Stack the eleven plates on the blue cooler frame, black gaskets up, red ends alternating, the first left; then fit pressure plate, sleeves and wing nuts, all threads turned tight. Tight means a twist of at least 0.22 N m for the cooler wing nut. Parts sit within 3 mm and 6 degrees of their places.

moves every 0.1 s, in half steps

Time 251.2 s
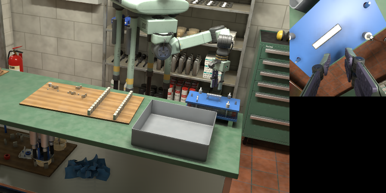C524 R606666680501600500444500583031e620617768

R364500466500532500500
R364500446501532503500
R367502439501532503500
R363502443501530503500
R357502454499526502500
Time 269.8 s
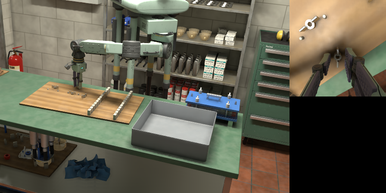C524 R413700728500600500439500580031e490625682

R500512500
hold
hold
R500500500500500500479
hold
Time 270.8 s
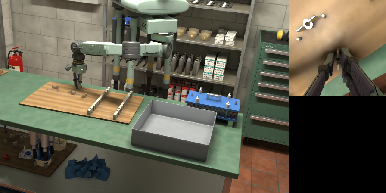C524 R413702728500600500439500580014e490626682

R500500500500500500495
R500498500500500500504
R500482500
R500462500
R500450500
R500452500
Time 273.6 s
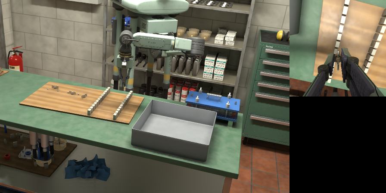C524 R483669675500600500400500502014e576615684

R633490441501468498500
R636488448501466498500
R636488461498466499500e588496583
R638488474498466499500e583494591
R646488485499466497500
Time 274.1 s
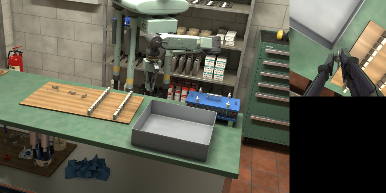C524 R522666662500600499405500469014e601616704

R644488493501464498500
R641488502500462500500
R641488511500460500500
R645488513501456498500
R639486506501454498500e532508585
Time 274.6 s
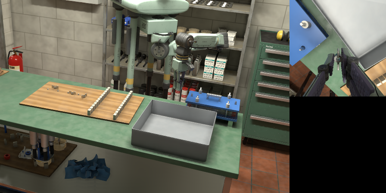C524 R559663663500600500421500439014e616617731

R639486490501454498500
R638486474501456498500
R639488460499456497500
R631488454499458497500
R626488451499460497500
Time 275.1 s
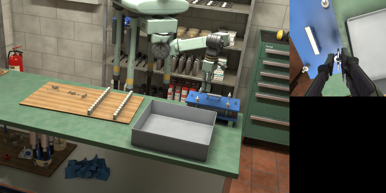C524 R595660656500600500451500413014e619618741

R618492452498462499500
R599504458499468497500
R572514466499476497500
R541518479499486497500
R515518488
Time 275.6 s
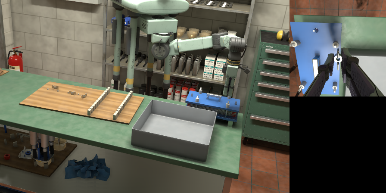C524 R617661648500600501475501403014e618618736

R503512495
hold
hold
hold
R504506502
R507514504
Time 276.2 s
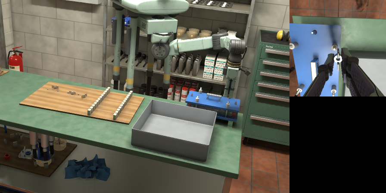C524 R618663647501600500475500403014e618619736

R511520508
R511522508
R508520506499500502500
R505518503
R502516501
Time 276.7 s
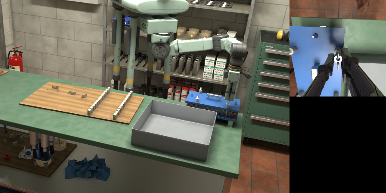C524 R620668649500600500475500403014e620622738

R500516500
R500518500
R500518500
R500514500
R500508500
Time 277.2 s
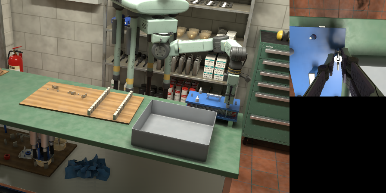C524 R620672649500600500475500403014e620624739

hold
R500504500
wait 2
R500504500500544500500
R501504498500590500500
R501504498500612500500e504524493
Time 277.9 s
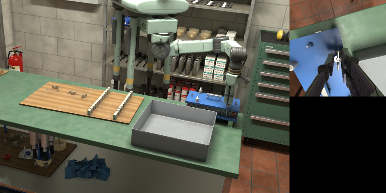C524 R621672649500600500440500420014e621625738

R501504498500614500500
R501504498500614500500
R499504497500612500500
R499504497500614500500
R499504497500614500500e498490504
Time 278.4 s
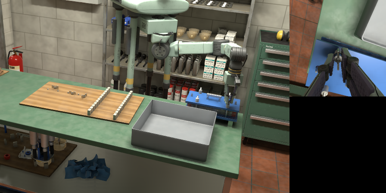C524 R621672649500600500400500507014e621629737

R499504497500614500500
R498504499500606500530
R498502499500570500500
R498500499500530500500
R500494500
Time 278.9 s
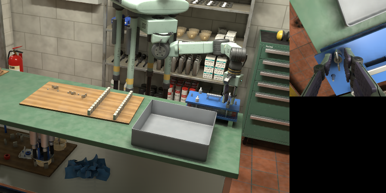C524 R620672649500600500422500563026e621628737

R500494500
R499492502504500505500e496486491
R495490504510500512500e492478485
R494486506512500515500e490478481
R494488506512500515500e490480481
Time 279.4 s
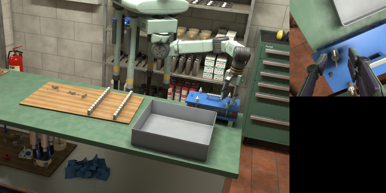C524 R620670650492599507423490563044e620625735

R496490503e494490486
Re498498495
hold
hold
R483500489
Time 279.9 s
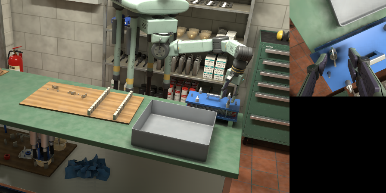C524 R619669650489599509423486563044e619623733

R462502482502500501500
R452502497
R454502523
R473498547
R495498556
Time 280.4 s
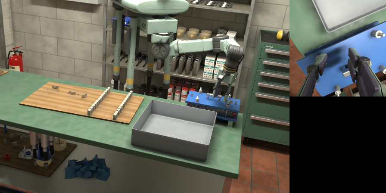C524 R610669654490599509424486563045e619623736

R525500547
R547502532e503486533
R556502505e494474506
R551500477
R532500453
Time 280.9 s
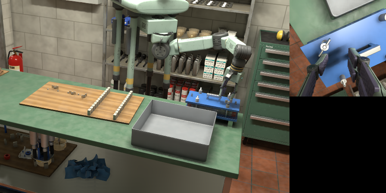C524 R620669656489599510424485563044e620620741

R508502446
R479502450
R455500465
R444500491
R445500518
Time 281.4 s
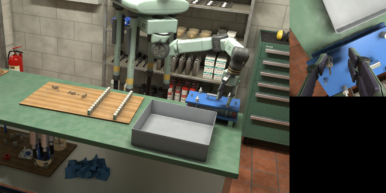C524 R613670648489599510423486563045e617620731

R466500543
R489498555
R518500551
R541500538
R554500513
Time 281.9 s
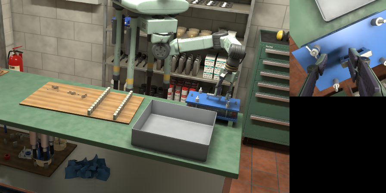C524 R613669659489599509424486563044e620620743

R553500485
R538502459
R516504445
R485502447
R460500461
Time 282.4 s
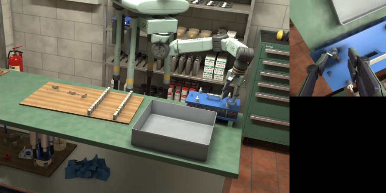C524 R619670649489599510424485563044e618621733

R447500485
R444500511498500499500
R460500538
R481500553
R512500554
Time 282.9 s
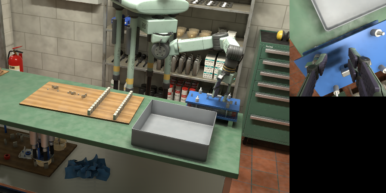C524 R610670655490599509424486563045e619620738

R536500544
R553500519
R555500491
R544502464
R523502449
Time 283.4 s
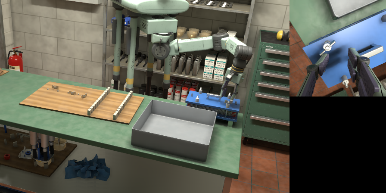C524 R621670655489599509424485563043e620621740

R492502446
R467502455
R453500482
R452498506
R467490514
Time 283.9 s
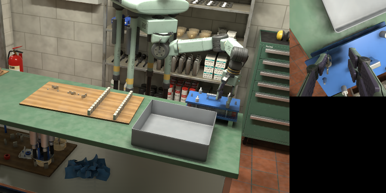C524 R613670649490599509423487563046e618621733

R487480507498500499500
R512476502496500495500
R536480501490500488500
R544490498490500485500
R538494497489500487500
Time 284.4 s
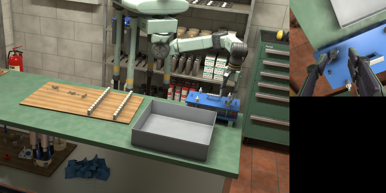C524 R618666649497600503423496563044e618618736

R523496499493500492500
hold
hold
hold
R479500505500504500485
R452500513500508500500
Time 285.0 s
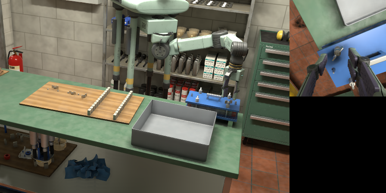C524 R619665649500600501423500564044e618617738

R415500523500514500500
R387500530500518500500
R368502536500520500500
R360502539500522500500
R352502539501524503500
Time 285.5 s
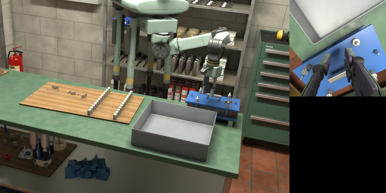C524 R591666657501600500434501575029e618614742

R351500534501524503500
R348500521501524503500
R351502507502526501500
R350502493501526503500e468512397
R348504487501524503500e460516388
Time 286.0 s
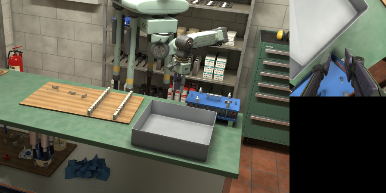C524 R553666661501600500453501588029e613612727

R350506493501522503500e444502391
R347508503500522500500e431488395
R349510513499522502500e426498400
R348512521501522503500e420522394
R353512533501520503500e415520405
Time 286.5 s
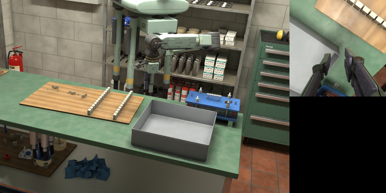C524 R514668662501600500471500596029e595613700

R358512545499520502500e407502419
R364512557499520502500
R366512565499522502500e393496437
R372512575501522503500e387522436
R379512583502522501500e383524443
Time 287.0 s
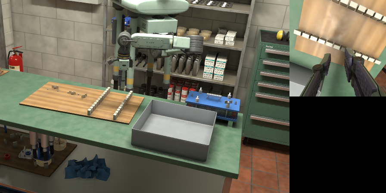C524 R479671677501600500489500599029e569613681

R377514587501524503500e374510456
R375514578499524502500e367498470
R371514565499524502500
R362516556500524500500
R365522546502522501500
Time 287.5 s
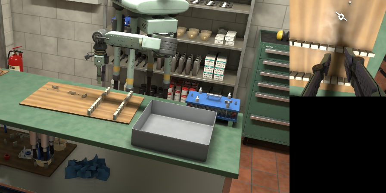C524 R445675696501600500510500599029e532615673

R368528541501522503500
R370538535501522503500
R379544531499520502500
R398550525499516502500
R425550517498512504500
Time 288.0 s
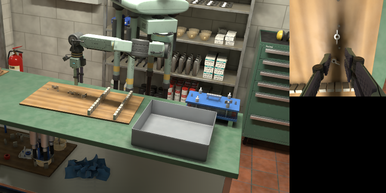C524 R416684705502600501527499596029e499622679

R456542506500508504500
R479532500
R493516496
hold
hold
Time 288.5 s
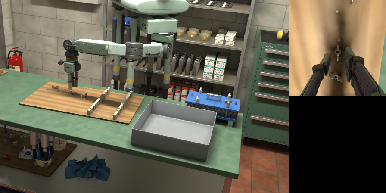C524 R408692707500600500531500595029e494626680

hold
R500512500500498500500
R500526500
R501538503500498500500
R502540501500496500500
R500534500
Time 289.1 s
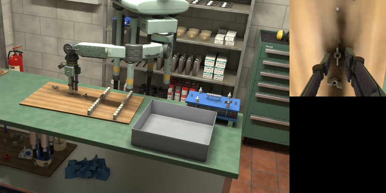C524 R408698707500600500529500596029e494629680

R500524500
R500512500
R500504500
hold
R500500500500500500480
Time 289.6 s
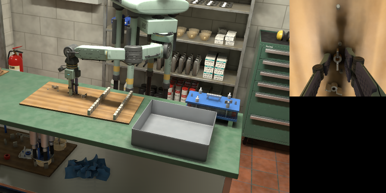C524 R408702707500600500529500596029e493630680

hold
hold
hold
hold
hold
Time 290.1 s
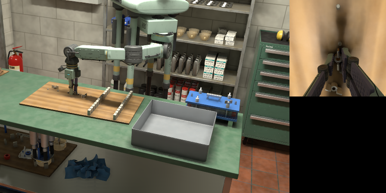C524 R408702707500600500529500596015e493630680

hold
R500500500500500500495
R500490500500500500504
R500470500
R500456500
R500450500
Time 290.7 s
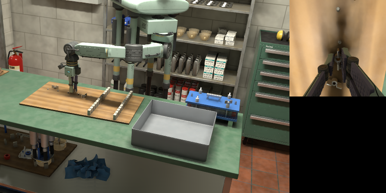C524 R408696707500600500529500596014e494628680

R500462500
hold
hold
hold
hold
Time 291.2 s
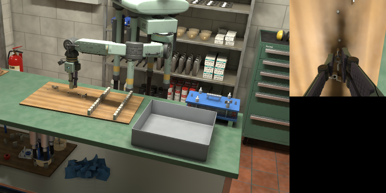C524 R408692707500600500529500596014e494625680

R517488498500494500500
R537472495500484500500
R566450490500470500500
R592436490500458500500
R613436487500448500500
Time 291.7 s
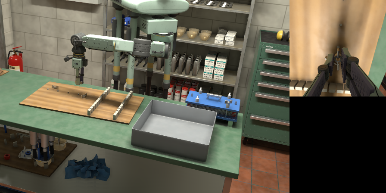C524 R420683706499600500510500599014e506619677

R625444487501444498500e618474479
R632460482502440496500e624498480
R632472473502436496500e630496490
R623482461501434498500e631486504
R616482448501432498500
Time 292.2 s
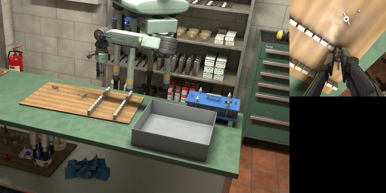C524 R452673700499600499458500591014e539614674

R612484435501430498500
R607484426501432498500
R612486421501434498500
R618486422501438498500
R623486430501442498500e614500558
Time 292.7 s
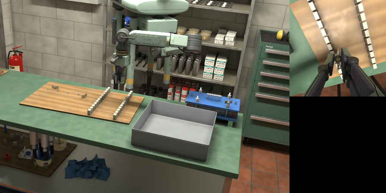C524 R481669682499600500414499552014e572611684

R628488439499446497500e610504565
R632488448498448499500e606508574
R636488457498450499500
R639488468501452498500
R643490478501452498500
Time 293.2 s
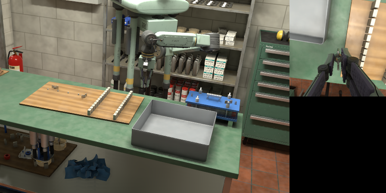C524 R512666670499600500401499512014e599613704

R643490490501452498500
R640490502499454497500
R640488513499452497500
R642488523501448498500e552512620
R637488536500446500500e537498631
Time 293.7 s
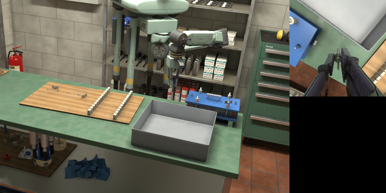C524 R552663671499600500406499465014e616615734

R632488545501446498500e525490633
R622486556501442498500
R611488559501442498500
R588500551501450498500
R564512541501462498500
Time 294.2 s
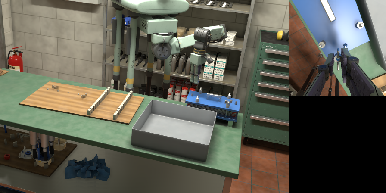C524 R582660684500600499434499425014e620614765

R539518525501476498500
R517518511500490500500
R504512502
hold
R498500499500500500500
hold
R500500500
